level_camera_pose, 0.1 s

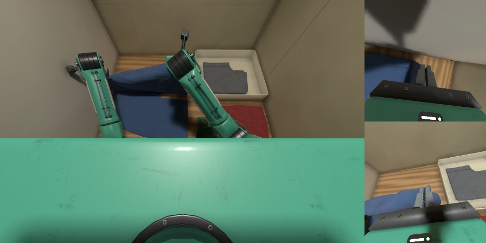R -8 466 516, -1 62 79, 100 1 1, 4. L -432 578 518, -34 84 41, 0 -44 90, 4. Base. Head 0 66. Camera 748, 0 91 40, 100 0 0
R498616379499562579600501501004 L392644379466584541500456590004 B500500500 E500500

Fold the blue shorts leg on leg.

R498616380498562579600501501000 L392644380466585541500456590006 E499500
